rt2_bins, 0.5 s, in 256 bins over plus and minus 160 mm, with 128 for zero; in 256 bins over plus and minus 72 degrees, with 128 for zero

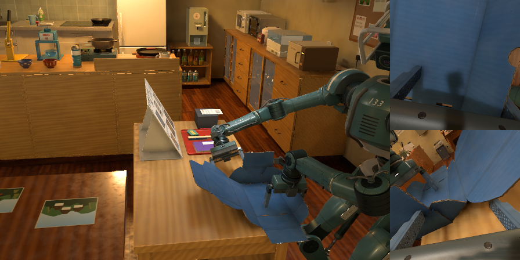R 539 -139 137, -8 94 -33, 94 -3 -33, 110. L 392 50 94, 3 -22 -98, -100 1 -4, 110. Base. Camera 882 1077 847, -14 -91 -40, -99 15 3

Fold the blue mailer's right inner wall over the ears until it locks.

0 128 132 128 128 128 128 93 129 128 128 128 128 128 60 128 128 128
